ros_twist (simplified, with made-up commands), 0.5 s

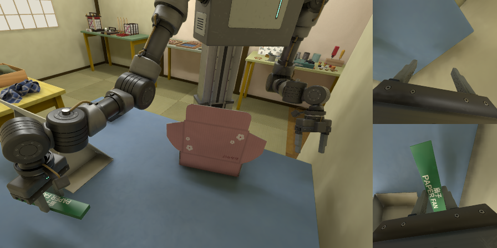R 421 -676 127, -4 -8 -100, 87 -49 0, 35. L 396 192 134, 41 -8 -91, 21 98 1, 85. Base. Camera 795 -435 586, -80 24 -55, 26 96 6

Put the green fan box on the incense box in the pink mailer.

right_twist: {linear: {x: -0.051, y: 0.156, z: 0.000}, angular: {x: -0.01, y: -0.02, z: -0.46}}
right_gripper: {position: 0.034}
left_twist: {linear: {x: 0.000, y: 0.000, z: 0.000}, angular: {x: 0.00, y: 0.00, z: 0.00}}
left_gripper: {position: 0.085}
cmd_vel: {linear: {x: 0.000, y: 0.000}, angular: {z: 0.000}}
